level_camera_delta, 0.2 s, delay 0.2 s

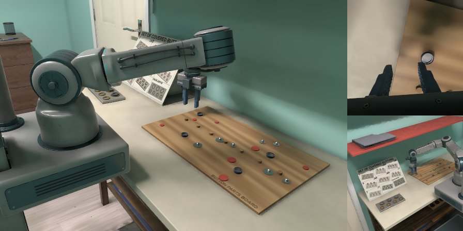R 79 431 1040, 1 100 0, 81 0 -58, 42. Base. Camera 484, 1 43 90, 100 -2 0

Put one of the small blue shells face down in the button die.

R540512479499506500500 B500500500
